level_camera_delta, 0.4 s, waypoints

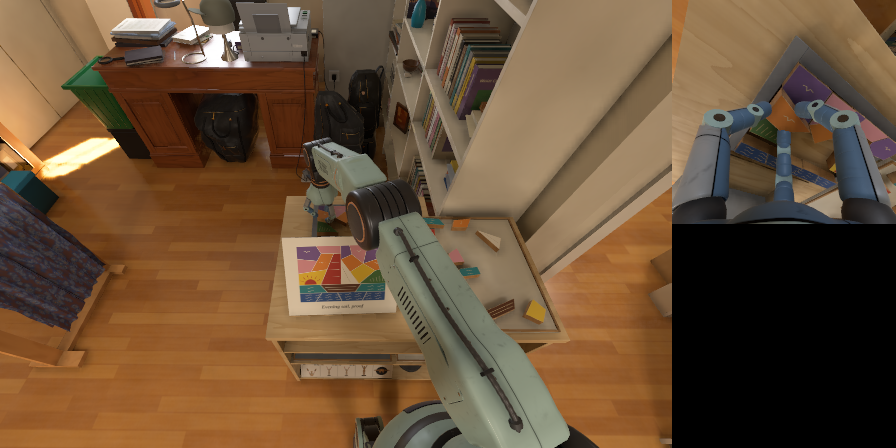R -42 742 603, 1 100 0, 100 -1 10, 31, tips 0 -24 146, 20 11 147, -21 12 147. Base. Camera 798, 0 80 60, 100 0 0

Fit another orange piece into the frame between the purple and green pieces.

R500508500501501501487t500502500i497499499m503498498 B500500500
